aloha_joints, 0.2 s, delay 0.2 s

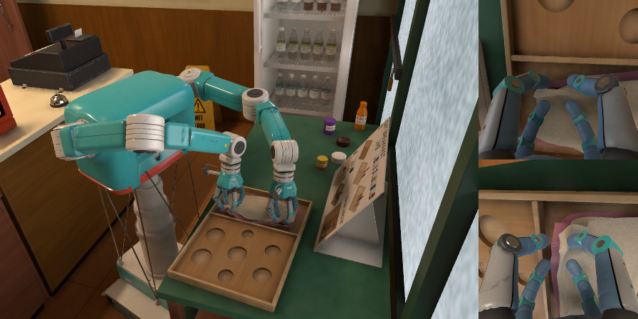R joints 114 21 -106 87 110 -71 22, 446 -31 49, 5 -20 -98, 55 83 -14, 33, tips 0 -23 123, 22 0 123, 0 23 123, -22 0 123. L joints 93 19 -79 47 -82 70 -76, 616 16 49, 13 -23 -96, -53 -84 13, 33, tips 0 23 123, 23 0 123, 0 -23 123, -22 0 123. Torso joints 350. Base. Camera 1019 -758 841, -49 68 -55, 82 57 -3
[1.616, 0.330, -1.376, 0.822, -1.440, 1.224, -1.328, 0.26, 0.000, 0.023, 0.123, 0.023, 0.000, 0.123, 0.000, -0.023, 0.123, -0.022, 0.000, 0.123, 1.994, 0.374, -1.853, 1.511, 1.928, -1.245, 0.379, 0.26, 0.000, -0.023, 0.123, 0.022, 0.000, 0.123, 0.000, 0.023, 0.123, -0.022, 0.000, 0.123, 0.350, 0.000, 0.000, 0.000]

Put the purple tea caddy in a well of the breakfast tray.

[1.699, 0.185, -1.389, 0.575, -1.424, 1.349, -1.415, 0.25, 0.000, 0.022, 0.123, 0.023, 0.000, 0.123, 0.000, -0.022, 0.123, -0.023, 0.000, 0.123, 1.989, 0.497, -1.809, 1.588, 1.941, -1.209, 0.342, 0.26, 0.000, -0.022, 0.123, 0.023, 0.000, 0.124, 0.000, 0.023, 0.123, -0.023, 0.000, 0.123, 0.350, 0.000, 0.000, 0.000]
